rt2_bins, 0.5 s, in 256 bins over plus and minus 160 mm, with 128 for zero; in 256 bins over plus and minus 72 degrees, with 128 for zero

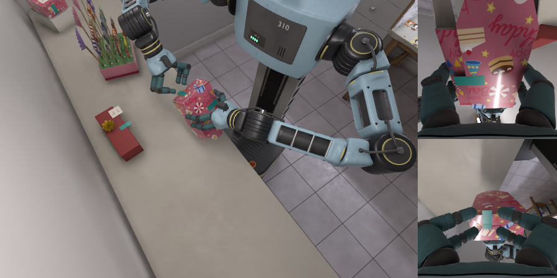R 414 -126 1088, -1 54 -84, -100 3 3, 28, tips 19 -22 109, 19 22 109, -19 22 109, -19 -22 109. L 395 -32 1053, 0 -87 -50, 100 0 0, 111, tips 19 61 130, 19 -67 130, -19 -66 131, -19 61 131. Base. Camera 683 261 1680, -31 -30 -90, -67 75 -2

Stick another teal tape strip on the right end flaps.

0 128 129 126 128 128 128 191 128 128 128 128 128 128 128 128 128 128 128 128 128 128 128 128 128 128 35 128 128 128 128 128 128 128 128 128 128 128 128 128 128 128
